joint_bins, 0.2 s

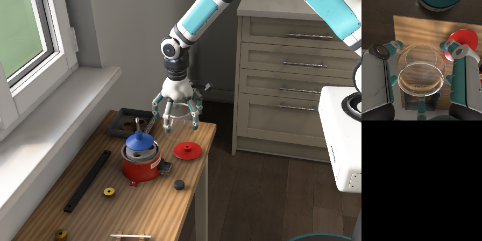R joints 22 41 100 0 39 -56, 571 -202 63, 0 0 -100, 83 56 0, 127, tips 0 -73 147, 68 -22 147, 42 57 147, -42 58 147, -68 -22 147. Torso joints 654. Base. Camera 384 862 801, 14 -81 -57, -99 -14 -4

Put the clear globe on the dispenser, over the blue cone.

128 133 127 128 125 128 203 128 130 128 128 128 128 128 127 128 129 127 128 130 128 128 128 128 128 128
